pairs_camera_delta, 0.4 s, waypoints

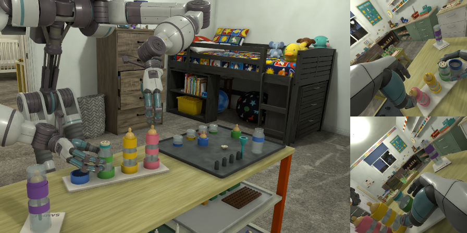R -250 140 1070, 96 25 15, 8 28 -96, 73, tips 21 11 153, 30 104 154, 6 104 155. L -90 -4 1121, -4 96 27, -24 -27 93, 62, tips 21 -17 153, 30 -99 155, 5 -99 154. Base. Camera 509, 4 -96 -27

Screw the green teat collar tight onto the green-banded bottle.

R: position x=+5 y=+2 z=+1 rotation rx=+0.0 ry=+0.1 rz=+0.1 grip=+1 thumb thumb_x=+0 thumb_y=+1 thumb_z=+0 index index_x=+0 index_y=+0 index_z=+0 middle middle_x=+0 middle_y=+0 middle_z=+0 | L: position x=+106 y=+2 z=+105 rotation rx=+0.7 ry=-8.3 rz=-2.4 grip=+1 thumb thumb_x=+0 thumb_y=+0 thumb_z=+0 index index_x=+0 index_y=+0 index_z=+0 middle middle_x=+0 middle_y=+0 middle_z=+0 | base forward=+0 left=+0 turn_left=+0.0
